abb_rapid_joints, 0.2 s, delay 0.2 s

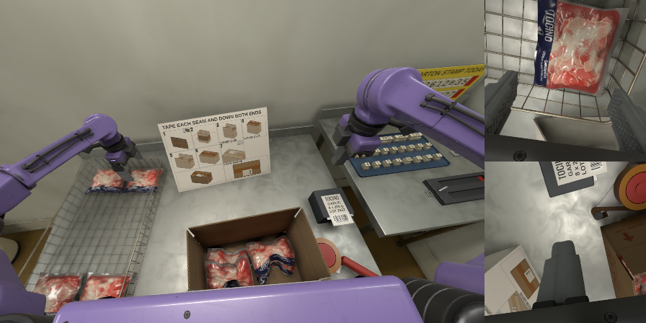R joints 105 75 90 124 -34 -125 4, 403 -288 327, 0 0 -100, -100 0 0, 0. L joints 82 59 85 79 -63 -95 -44, 556 390 137, -2 0 -100, 100 -6 -2, 94. Torso joints 827. Base. Head -4 54. Camera 123 -5 733, 58 -4 -81, -7 -100 0
T_ROB_R: MoveAbsJ [105.4,75.3,90.4,123.9,-34.0,-125.3,3.6], vmax, fine, tool0;
T_ROB_R: g_MoveTo 0.0;
T_ROB_L: MoveAbsJ [82.1,58.8,85.4,79.1,-62.8,-94.7,-44.3], vmax, fine, tool0;
T_ROB_L: g_MoveTo 94.0;
Set_torso [826.6];
Set_base [0.0,0.0,0.0];
Set_head [-3.9,54.1];

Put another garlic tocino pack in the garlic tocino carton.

T_ROB_R: MoveAbsJ [105.3,75.2,90.4,123.7,-34.1,-125.2,3.5], vmax, fine, tool0;
T_ROB_L: MoveAbsJ [81.0,57.9,85.7,75.8,-64.1,-92.6,-47.8], vmax, fine, tool0;
